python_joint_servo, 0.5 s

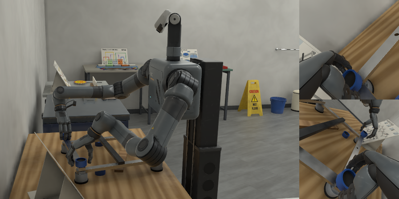R joints 26 54 -18 75 94 -94 -92, 524 -382 100, 1 -1 -100, -16 99 -1, 57, tips 17 10 124, 27 83 124, 6 84 125, -16 84 121. L joints 31 33 -69 116 5 -83 76, 467 -6 100, 0 -1 -100, -100 9 0, 57, tips 17 -10 124, 27 -84 125, 6 -84 124, -16 -84 121. Torso joints 733. Base. Camera 546 1445 712, -25 -94 -22, -97 25 3
right.servo_j([0.455, 0.943, -0.308, 1.313, 1.642, -1.636, -1.606])
right.gripper.move(0.057)
right.move_thumb(0.017, 0.010, 0.124)
right.move_index(0.027, 0.083, 0.124)
right.move_middle(0.006, 0.084, 0.125)
right.move_ring(-0.016, 0.084, 0.121)
left.servo_j([0.538, 0.581, -1.199, 2.032, 0.080, -1.441, 1.326])
left.gripper.move(0.057)
left.move_thumb(0.017, -0.010, 0.124)
left.move_index(0.027, -0.084, 0.125)
left.move_middle(0.006, -0.084, 0.124)
left.move_ring(-0.016, -0.084, 0.121)
torso.move(0.733)
base.move(0.000, 0.000, 0.000)

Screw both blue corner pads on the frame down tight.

right.servo_j([0.584, 0.900, -0.404, 1.186, 1.615, -1.797, -1.869])
right.gripper.move(0.032)
right.move_thumb(0.018, 0.029, 0.122)
right.move_index(0.025, 0.071, 0.123)
right.move_middle(0.006, 0.076, 0.124)
right.move_ring(-0.015, 0.074, 0.121)
left.servo_j([0.527, 0.452, -1.195, 1.958, -0.001, -1.663, 1.526])
left.gripper.move(0.044)
left.move_thumb(0.017, -0.021, 0.124)
left.move_index(0.026, -0.075, 0.125)
left.move_middle(0.006, -0.078, 0.124)
left.move_ring(-0.016, -0.075, 0.121)
torso.move(0.734)
